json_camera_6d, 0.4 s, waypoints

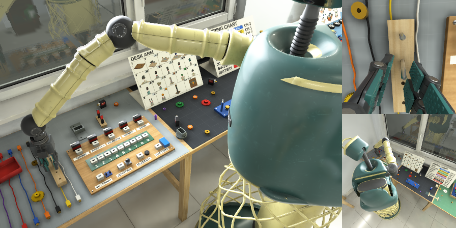R -518 215 1203, 0 75 66, 96 -19 21, 28. Base. Camera 1017, 0 -75 -66
{"arm": {"position": [-0.518, 0.215, 1.203], "rotation": [-0.285, -0.636, 0.717, 0.959, -0.187, 0.215], "gripper": 0.028}, "base": [0.000, 0.000, 0.000]}

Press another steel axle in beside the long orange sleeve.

{"arm": {"position": [-0.518, 0.215, 1.203], "rotation": [-0.284, -0.636, 0.717, 0.959, -0.186, 0.215], "gripper": 0.001}, "base": [0.000, 0.000, 0.000]}
